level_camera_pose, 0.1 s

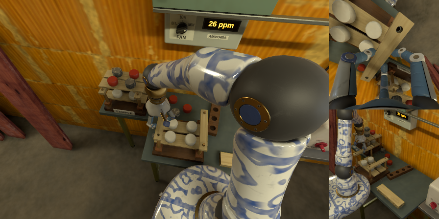R -23 565 339, 2 100 0, -99 2 16, 39, tips 0 -30 147, 23 13 145, -22 13 145. Base. Head 18 55. Camera 1556, 0 82 57, 100 0 0
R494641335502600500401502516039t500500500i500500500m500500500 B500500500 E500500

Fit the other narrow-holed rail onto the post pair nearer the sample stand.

R494642335502600500401502516023t500506498i500496500m500496499
